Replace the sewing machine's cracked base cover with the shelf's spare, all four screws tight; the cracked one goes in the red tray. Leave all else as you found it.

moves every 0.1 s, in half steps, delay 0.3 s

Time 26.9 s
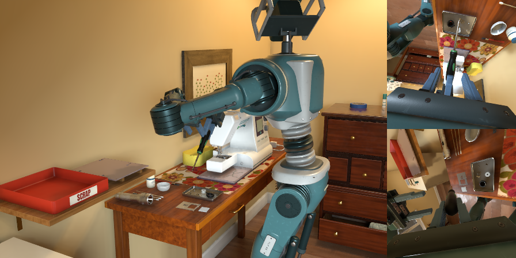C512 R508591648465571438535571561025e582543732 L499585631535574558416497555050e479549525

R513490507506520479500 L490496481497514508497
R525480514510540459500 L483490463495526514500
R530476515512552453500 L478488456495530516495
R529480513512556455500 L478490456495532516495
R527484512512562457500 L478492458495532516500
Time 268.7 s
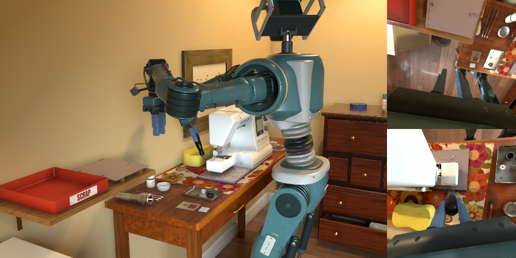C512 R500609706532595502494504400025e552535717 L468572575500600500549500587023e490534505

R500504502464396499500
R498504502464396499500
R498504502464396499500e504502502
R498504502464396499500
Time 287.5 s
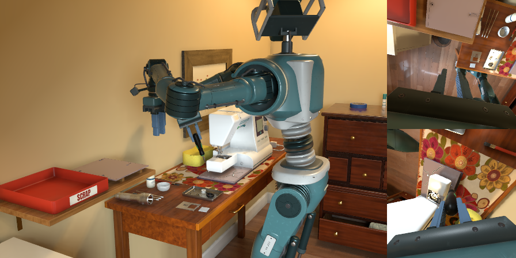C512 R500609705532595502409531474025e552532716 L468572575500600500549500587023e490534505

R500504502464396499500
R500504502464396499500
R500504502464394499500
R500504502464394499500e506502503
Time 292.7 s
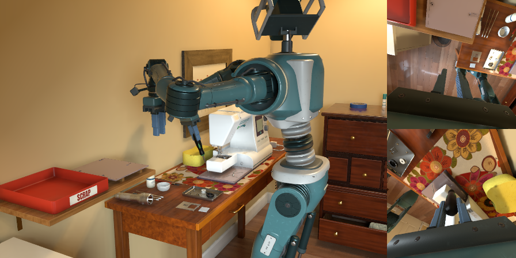C512 R499609705532595502453514587025e551529715 L468572575500600500549500587023e491533505

R500504500484456499500
R500504500470412499500
R500504500464396499500
R502504500464394499500
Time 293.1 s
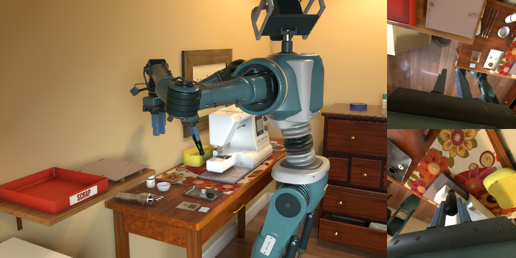C512 R499609705532595502446516583025e550529715 L468572575500600500549500587023e491533505

R502504500464394499500
R502504500464394499500
R500504502464394499500
R500504502464394499500
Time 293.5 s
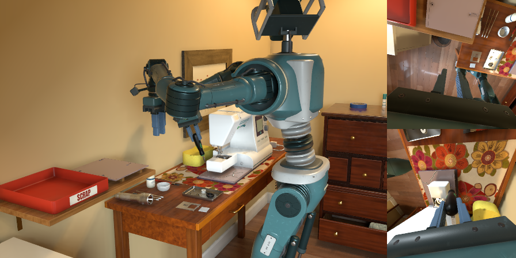C512 R500609705532595502408530525025e551531715 L468572575500600500549500587023e491533505

R500504502464396499500
R500504502464396499500
R502504502464394499500
R502504502464394499500
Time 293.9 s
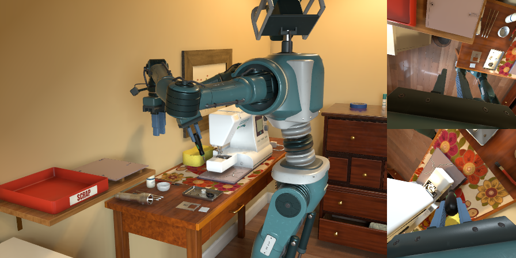C512 R500609705532595502426526438025e552533716 L468572575500600500549500587023e491533505

R500504502464394499500
R500504502464396499500
R500504502464396499500
R500504502464394499500e502498502
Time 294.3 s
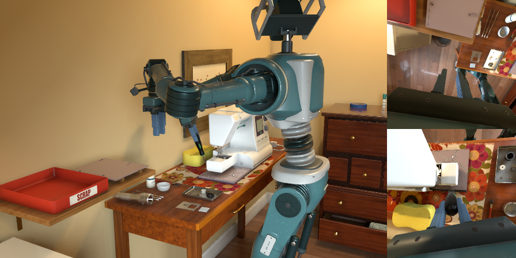C512 R500609706532595502485507401025e552534717 L468572575500600500549500587023e491533505

R500504502464394499500
R498504502464394499500
R498504502464396499500
R498504502464396499500
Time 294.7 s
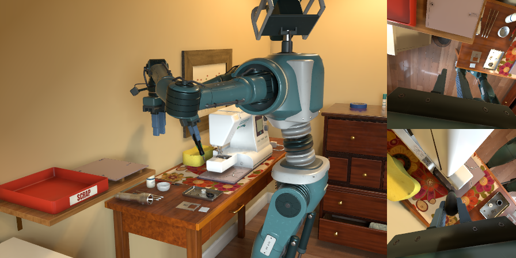C512 R500609706532595502559482421025e553535717 L468572575500600500549500587023e491533505

R500504500464394499500
R500504500464394499500
R498504500464396499500
R498504500464396499500
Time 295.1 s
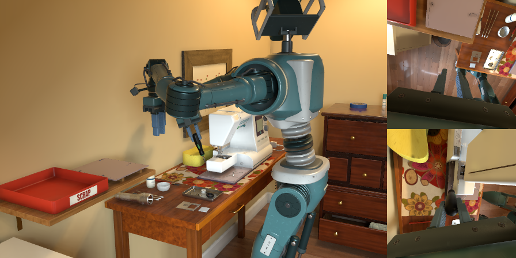C512 R499609706532595502595468502025e553537717 L468572575500600500549500587023e491533505

R500504500464394499500
R500504500464394499500
R500504500464396499500
R500504500466404499500
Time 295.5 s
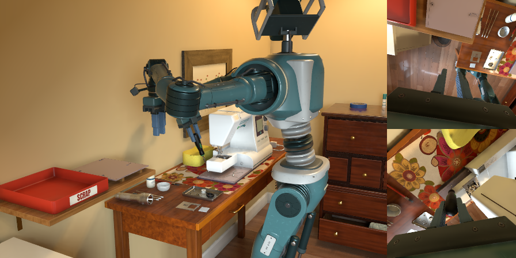C512 R499609706532595502569475568025e553538717 L468572575500600500549500587023e491533505

R500500500478440500500
R500496500494484501500
R498496500514540503500
R498496500528582503500e502490502
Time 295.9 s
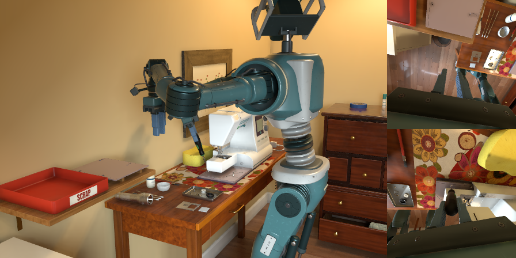C512 R499609706532595502503497600025e553539717 L468572575500600500549500587023e491533505

R500498502534600503500
R500498502534604503500
R500500500534604503500
R502500500534604501500
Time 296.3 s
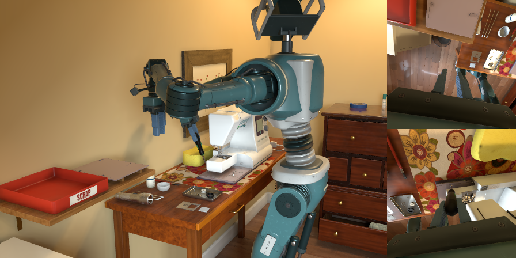C512 R499608706531595502550482585025e553537717 L468572575500600500549500587023e491533505

R502500500536604501500
R502500500536604501500e496492498
R502500500536604501500
R500498500534604503500
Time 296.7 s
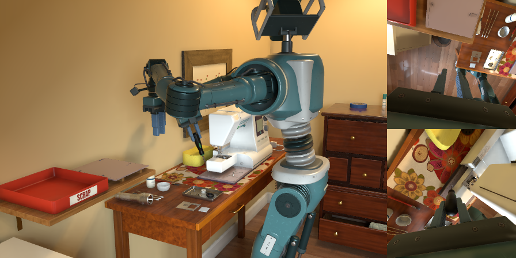C512 R499608706531595502593469518025e553537717 L468572575500600500549500587023e491533505

R500498500534604503500
R502500500536604503500
R502500500536604501500
R500500500536604501500e498486496
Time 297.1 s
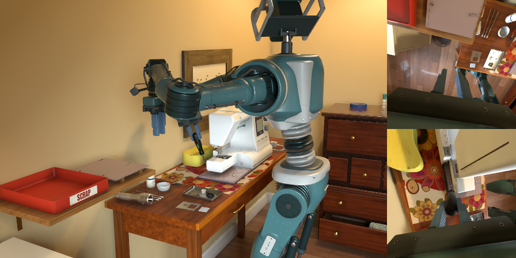C512 R499608706531595502582474449025e553536717 L468572575500600500549500587023e490534505

R500498498536604503500
R500498498536604503500
R502500498534604503500
R500500500534604503500
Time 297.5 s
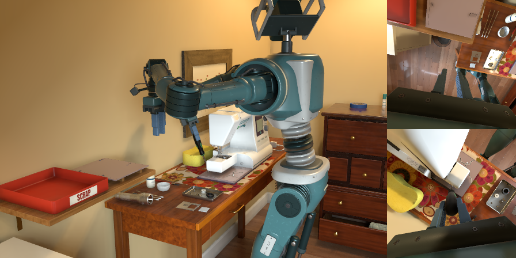C512 R500608706532595502510499401025e553533717 L468572575500600500549500587023e491533505

R500500500534604501500
R500500498536604501500
R498500498536604501500
R498500500536604503500
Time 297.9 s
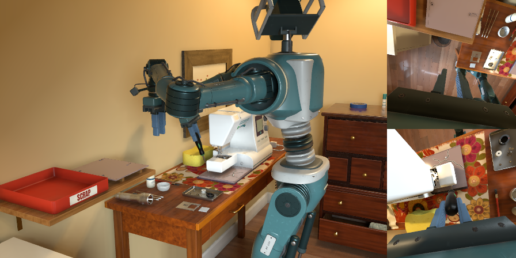C512 R500608706531595502445520419025e553533717 L468572575500600500549500587023e491533505

R500498500536604503500
R500498500534604503500e497486494
R498500500534604503500
R498500500534604501500
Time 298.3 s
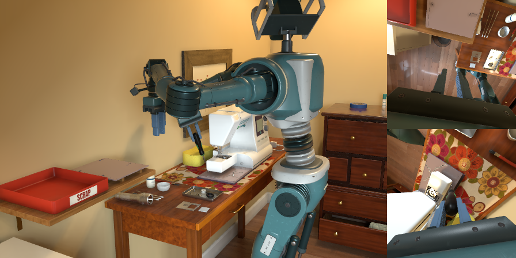C512 R500608705531595502406531488025e552532716 L468572575500600500549500587023e491533505

R500500500534604501500
R500500500532598501500
R502504500522560500500
R502506500508522501500
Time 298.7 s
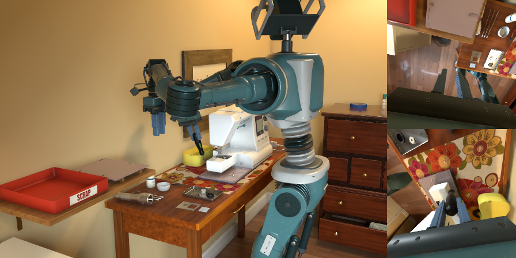C512 R499608705532595501428523565025e551530716 L468572575500600500549500587023e491533505

R502504500
hold
hold
R500504500484456499500
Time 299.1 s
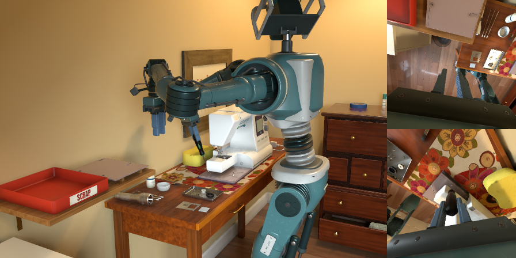C512 R500609705531595502457512589025e551529715 L468572575500600500549500587023e491533505

R498504500470412497500
R500504500464396497500
R502504500464394499500
R502504500464394499500
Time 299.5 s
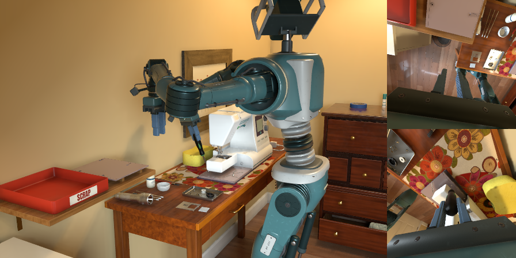C512 R499609705532595502439519577025e551529715 L468572575500600500549500587023e491533505

R502504500464394499500
R502504502464394499500
R500504502464394499500
R500504502464394499500
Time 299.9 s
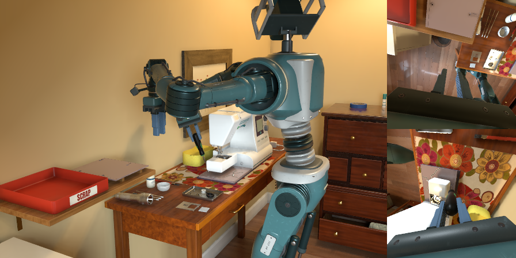C512 R500609705532595502405532495025e551532716 L468572575500600500549500587023e491533505

R500504502464394499500
R502504502464394499500e504500504
R502504502464394499500
R500504502464394499500
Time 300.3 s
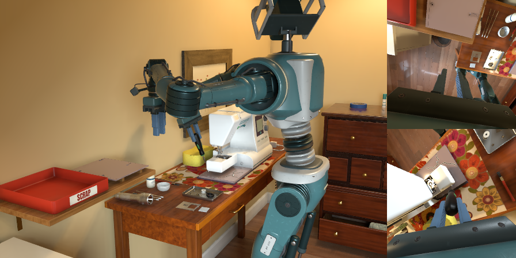C512 R500609706532595502440522423025e552534716 L468572575500600500549500587023e491533505

R500504502464394499500
R500504502464396499500
R500504502464396499500
R500504502464394499500
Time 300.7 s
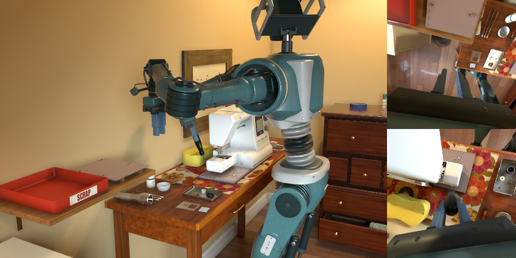C512 R500609706532595502504500400025e552534717 L468572575500600500549500587023e491533505

R500504502464394499500
R498504502464396499500
R498504502464396499500
R498504500464394499500
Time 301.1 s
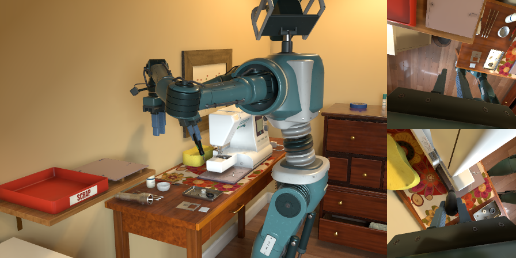C512 R500609706532595502579474444025e553536717 L468572575500600500549500587023e491533505

R498504500464394499500
R498504500464396499500
R500504500464396499500
R500504500464396501500e504498504
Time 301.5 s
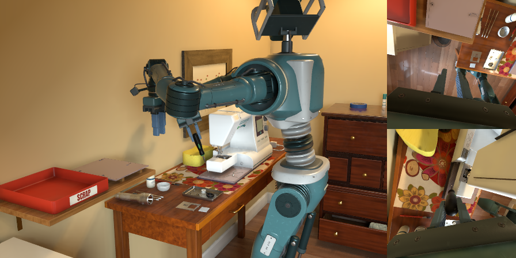C512 R499609706532595502592468523025e553537717 L468572575500600500549500587023e491533505

R500504500464396499500
R498504500464396499500
R500504500468402499500
R500500500480438500500
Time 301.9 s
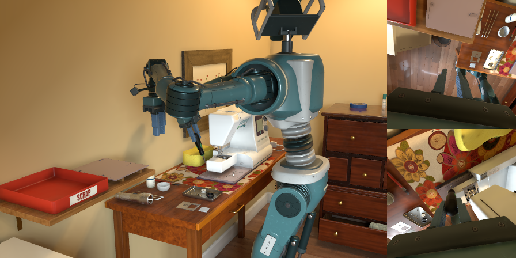C512 R499609706532595501546483587025e553538717 L468572575500600500549500587023e491533505

R500496500494484503500
R500496502514540503500
R498496500528582501500
R498498500534600501500
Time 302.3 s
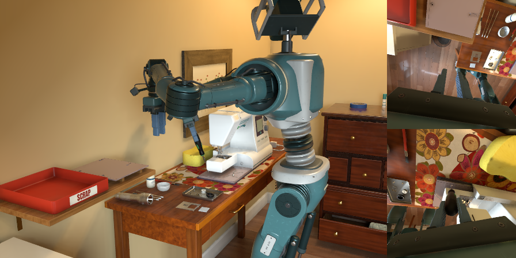C512 R499609706532595502502498600025e553538717 L468572575500600500549500587023e491533505

R500500500536604503500
R502500502536604503500
R502500502534604503500e500492502
R502500502536604501500
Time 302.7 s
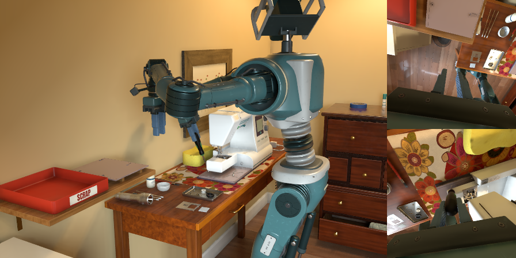C512 R499608706531595502565477572025e553538717 L468572575500600500549500587023e491533505

R502500500536604501500
R500498500536604503500
R500498500534604503500
R502500500534604503500
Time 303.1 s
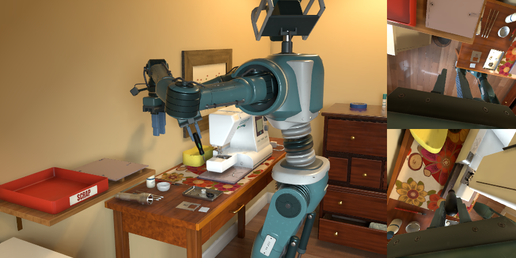C512 R499608706532595502595468498025e553536717 L468572575500600500549500587023e490534505

R502500500536604503500e498492500
R500498498536604501500
R500498498536604501500
R500500500536604503500
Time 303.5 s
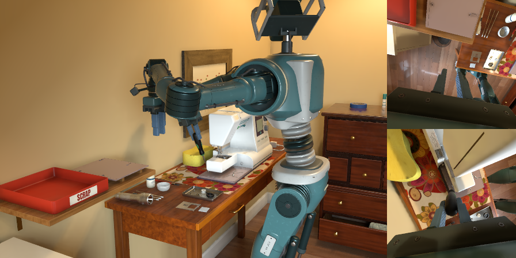C512 R500608706531595502563481425025e553535717 L468572575500600500549500587023e490534505

R502500500534604503500
R502500498534604503500e496486498
R500500498536604503500
R498500498536604501500
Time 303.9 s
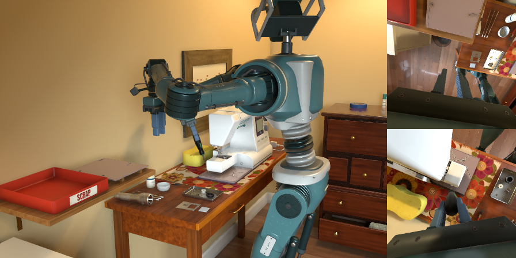C512 R500608706531595502490505401025e553534717 L468572575500600500549500587023e490534505

R500500498534604501500
R500498500534604503500
R498498500536604503500
R500500500536604501500
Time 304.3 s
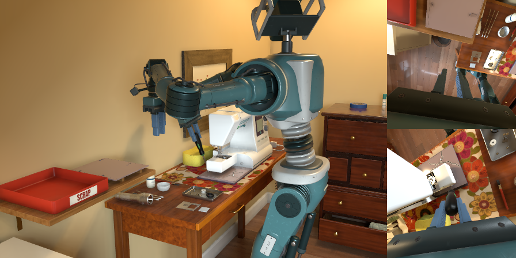C512 R500608705532595502424527441025e552532716 L468572575500600500549500587023e490533505

R500500500534604501500
R498500500534604503500
R498500500536604503500
R500500500536604501500
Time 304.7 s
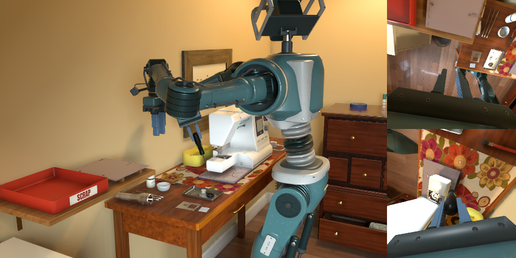C512 R500608705532595502407531519025e552531716 L468572575500600500549500587023e490533505

R500500500532596501500e495486494
R500504500520560502500
R502506500508522501500
hold
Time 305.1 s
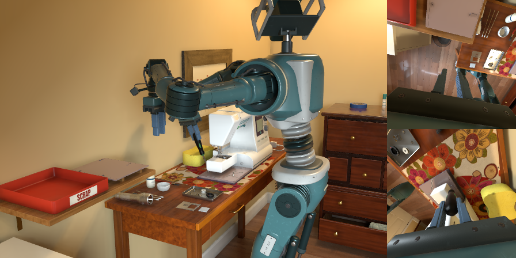C512 R499608705532595502441518579025e551529715 L468572575500600500549500587023e490533505

hold
R500504502484456499500
R500504500470412499500
R500504500464396499500
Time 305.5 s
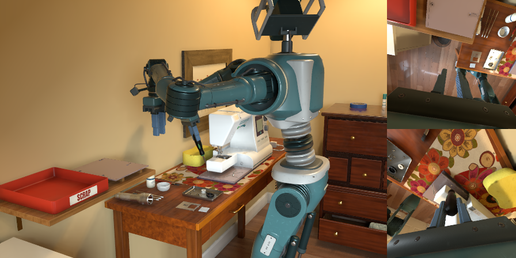C512 R500609705531595502457512589025e550528715 L468572575500600500549500587023e491533505

R500504500464394499500
R500504500464394499500
R502504502464394499500
R502504502464394499500
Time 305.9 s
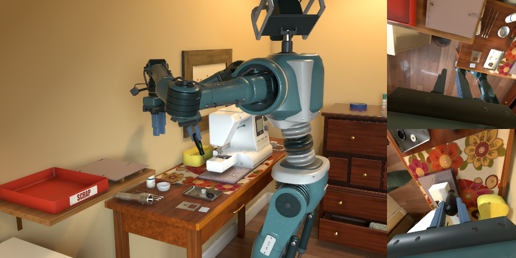C512 R499609705532595502411529535025e551530715 L468572575500600500549500587023e491533505

R500504502464394499500
R500504502464394499500
R500504502464394499500
R502504502464394499500
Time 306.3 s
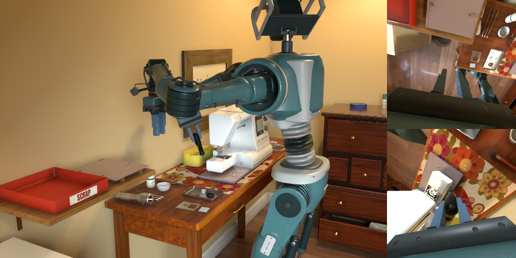C512 R500609705532595502416529455025e552532716 L468572575500600500549500587023e491533505

R502504502464396499500
R500504502464396499500
R500504502464394499500
R500504502464394499500e502500502
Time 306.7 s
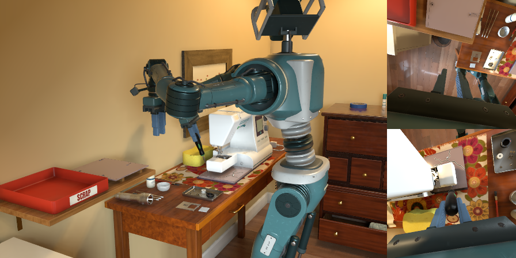C512 R500609706532595502466513407025e552534716 L468572575500600500549500587023e491533505

R500504502464394499500
R500504502464394499500
R500504502464396499500
R500504502464396499500
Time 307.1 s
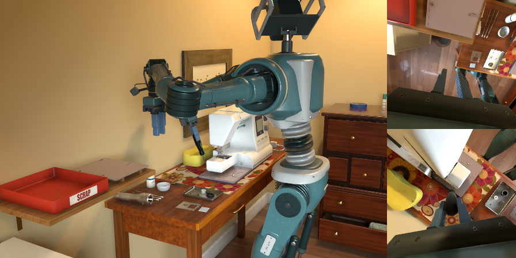C512 R500609706532595502551484415025e552535717 L468572575500600500549500587023e491533505

R498504502464394499500
R498504500464394499500
R498504500464396499500
R498504500464396499500
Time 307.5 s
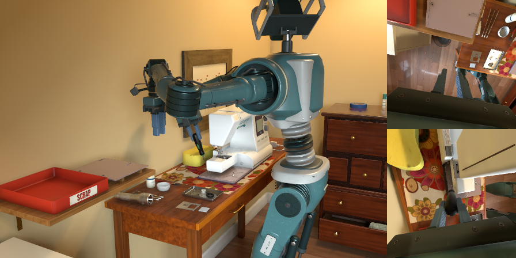C512 R499609706532595501593469482025e553536717 L468572575500600500549500587023e491533505

R500504500464396501500
R500504500464396501500
R498506500464396499500
R498506500464396499500
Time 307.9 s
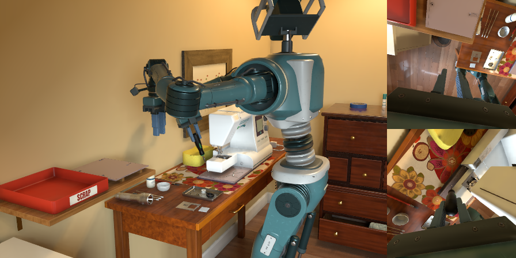C512 R499609706532595502575473560025e553538717 L468572575500600500549500587023e491533505

R500504500468402501500
R500500500480438502500
R500496500496484502500
R498496500514540503500e500490502
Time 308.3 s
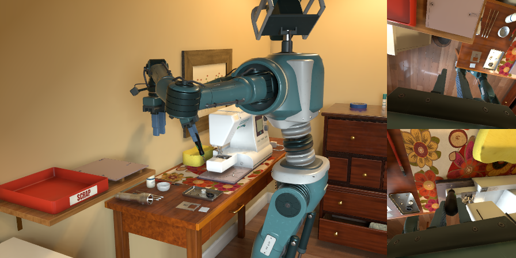C512 R499609706532595502511495599025e553539717 L468572575500600500549500587023e491533505

R498496502528582501500
R498498502534600501500
R500500500536604503500
R502500500536604503500
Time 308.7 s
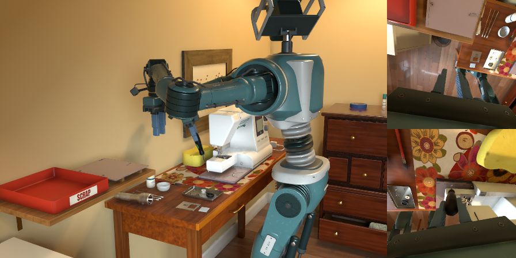C512 R499608706532595501532488594025e553538717 L468572575500600500549500587023e490534505

R502500500534604503500
R502500502534604503500
R502500500534604503500e498488500
R502500500534604501500
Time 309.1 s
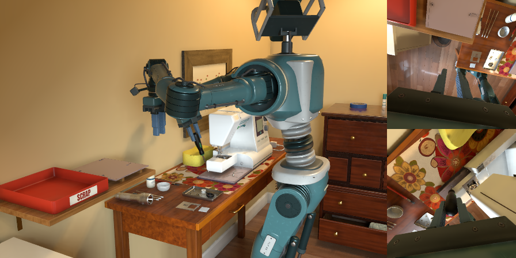C512 R499608706531595502588470538025e553537717 L468572575500600500549500587023e490534505

R500500500536604501500
R500500500536604501500
R500498500536604503500
R502498498536604503500
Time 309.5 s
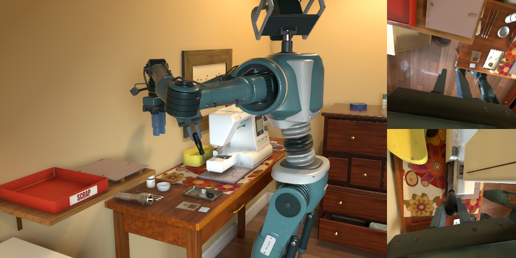C512 R500608706532595501590471467025e553535717 L468572575500600500549500587023e490533505

R502498500536604503500
R500500500536604503500
R500500498534604503500
R500500498534604503500e496488498
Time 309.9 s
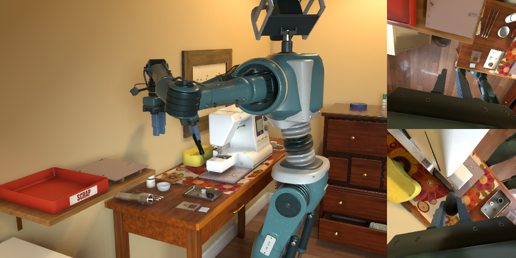C512 R500608706531595502529492405025e553534717 L468572575500600500549500587023e491533505

R500500498534604503500
R498500498536604501500
R498500498536604501500
R500498500536604503500
